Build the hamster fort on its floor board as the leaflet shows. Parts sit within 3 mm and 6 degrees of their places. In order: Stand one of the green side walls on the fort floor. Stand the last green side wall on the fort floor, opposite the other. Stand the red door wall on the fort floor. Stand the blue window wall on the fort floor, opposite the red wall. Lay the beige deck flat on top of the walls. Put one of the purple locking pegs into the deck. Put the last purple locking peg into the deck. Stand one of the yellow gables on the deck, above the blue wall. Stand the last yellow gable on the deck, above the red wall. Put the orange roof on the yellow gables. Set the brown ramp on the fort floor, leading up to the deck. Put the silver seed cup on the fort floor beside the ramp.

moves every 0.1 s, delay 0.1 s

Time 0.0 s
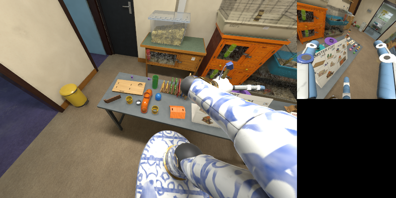C555 R594586323592532521519511402142t500418647i571541647m429541647e544533234

hold
R499502503505502502500t500506500i495497500m505497500
R496505509513504506500t500512500i490494500m510494500
R494509515521507510500t500511500i490494500m510494500
R493511518527509512500t500509499i491495499m509495499
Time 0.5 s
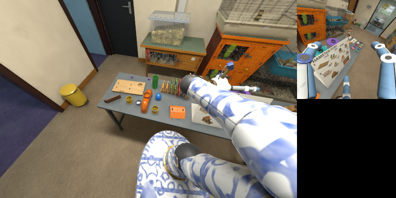C555 R593588326591536522511529405126t500429647i562535647m438535647e543532238

R492512520530510514500t500506500i491495500m509495500
R491513520530511515500t500505500i490495500m510495500
R492513520530512515500t500506500i490494500m510494500
R492513520529513515500t500507500i490494500m510494500
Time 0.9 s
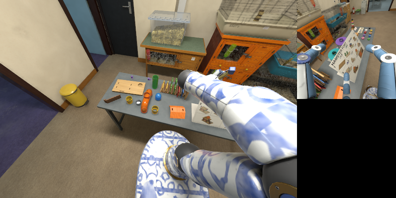C555 R589594335586545524486566426104t500436647i551529647m449529647e542531246

R492513520529514515500t500508500i490494500m510494500
R491512520529514515500t500508500i490494500m510494500
R491512520528514515500t500508500i490494500m510494500
R492513520527515516500t500508500i490494500m510494500
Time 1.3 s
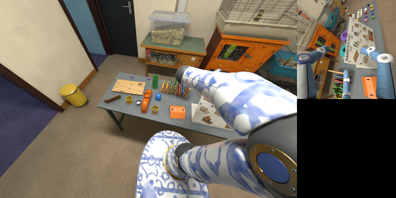C555 R585599343581552527458584465080t500446647i539522647m461522647e541530253

R492513520527516516500t500508500i489494500m511494500
R492513520527517516500t500510500i489494500m511494500
R492512520526517517500t500512500i489494500m511494500
R492512520526517517500t500512500i495497500m505497500
